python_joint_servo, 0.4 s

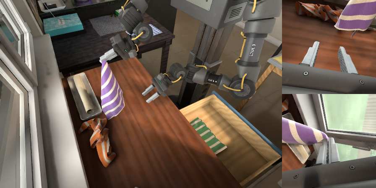R joints 57 -6 -61 82 -67 -107 36, 640 22 1181, 87 -24 -42, 45 5 89, 2. L joints 10 27 -63 111 45 -52 17, 491 151 957, 81 -11 -58, -14 -99 0, 44. Torso joints 940. Camera 783 602 1606, -32 -57 -76, -86 51 -1
right.servo_j([1.002, -0.110, -1.061, 1.434, -1.166, -1.866, 0.627])
right.gripper.move(0.002)
left.servo_j([0.168, 0.470, -1.097, 1.937, 0.779, -0.904, 0.294])
left.gripper.move(0.044)
torso.move(0.940)

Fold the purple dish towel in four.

right.gripper.move(0.000)
